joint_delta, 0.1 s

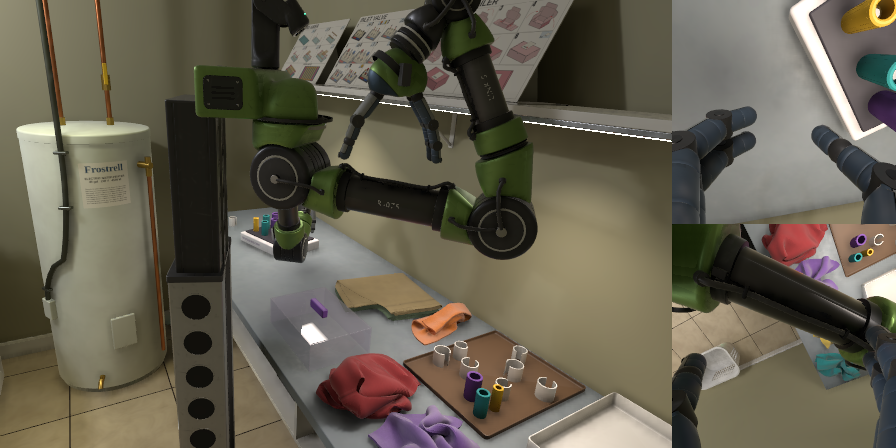R joints 29 79 128 20 115 -14, 233 -342 1480, 0 0 -100, 100 0 0, 126, tips 0 -75 146, 12 74 147, -12 74 147. L joints 72 11 115 -13 -87 -164, 207 679 999, 0 1 -100, -3 100 1, 45, tips 0 32 145, 12 -30 147, -12 -31 147. Torso joints 674. Base. Camera 37 -1031 1590, 15 94 -32, 99 -15 5

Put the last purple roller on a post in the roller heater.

R501500500500500499500 L440425588493480509501t500501500i500501499m500500500 B500500500
